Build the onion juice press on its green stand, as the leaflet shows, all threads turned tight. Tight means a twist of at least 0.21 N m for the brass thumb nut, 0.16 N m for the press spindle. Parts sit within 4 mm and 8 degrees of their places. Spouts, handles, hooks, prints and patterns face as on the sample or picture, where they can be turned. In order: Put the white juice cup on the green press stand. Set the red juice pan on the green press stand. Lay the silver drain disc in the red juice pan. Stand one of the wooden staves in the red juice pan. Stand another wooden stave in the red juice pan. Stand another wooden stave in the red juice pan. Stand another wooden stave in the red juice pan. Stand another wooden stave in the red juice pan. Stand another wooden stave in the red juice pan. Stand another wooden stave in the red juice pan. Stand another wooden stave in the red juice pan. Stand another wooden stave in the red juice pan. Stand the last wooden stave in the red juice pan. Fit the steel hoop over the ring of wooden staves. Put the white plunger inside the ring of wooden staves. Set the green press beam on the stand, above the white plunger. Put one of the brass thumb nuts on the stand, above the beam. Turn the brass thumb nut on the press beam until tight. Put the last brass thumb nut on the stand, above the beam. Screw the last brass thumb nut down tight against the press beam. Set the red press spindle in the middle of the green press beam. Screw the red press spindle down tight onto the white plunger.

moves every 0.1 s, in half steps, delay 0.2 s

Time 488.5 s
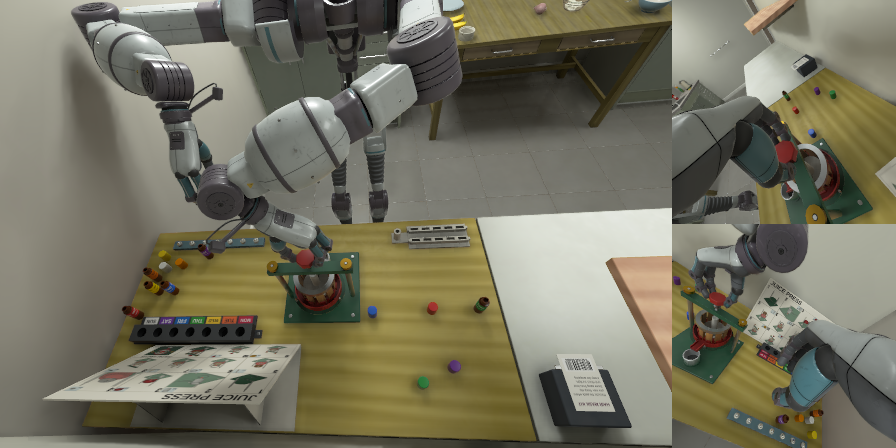C556 R398637379500600500497500400040t521528653i534589655m509588654e318582489 L458658337500600500402500517038t522471653i534413654m508413654e528575391

L499498502500596500500
L499498504499604502500
L499498504499604502500
L499498504499604502500e605484511
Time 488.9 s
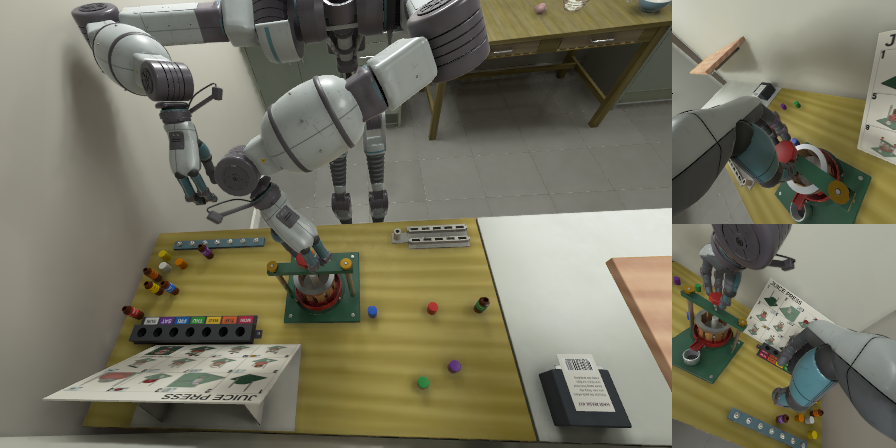C556 R398637379500600500497500400040t521528653i534589655m509588654e318582489 L459658337500600501428500570037t522470653i534412654m508413654e542567392

L499498504499604502500
L501498504499604504500e612502517
L501498504499604504500
L501498504499594504500e588514518
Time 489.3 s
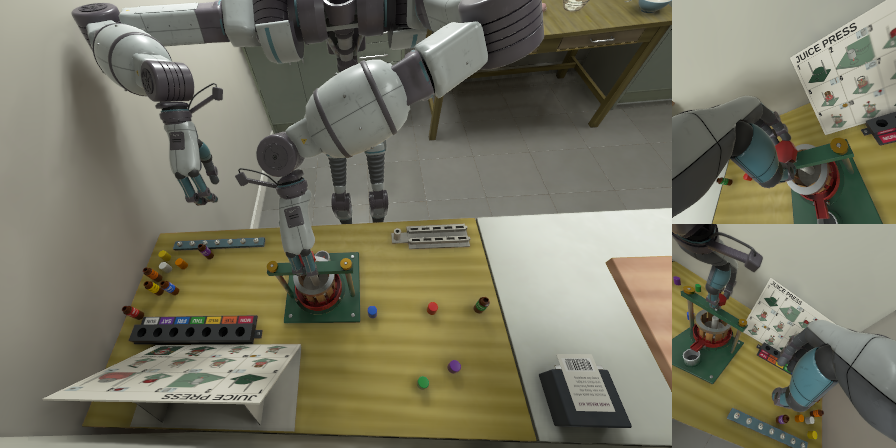C556 R398637379500600500497500400040t521528653i534589655m509588654e318582489 L459658337501600501496499600037t522470653i534413654m508413654e563566394

L501498504499584502500
L501496502499576502500
L501496502499566504500e541520508
L501496502499558504500
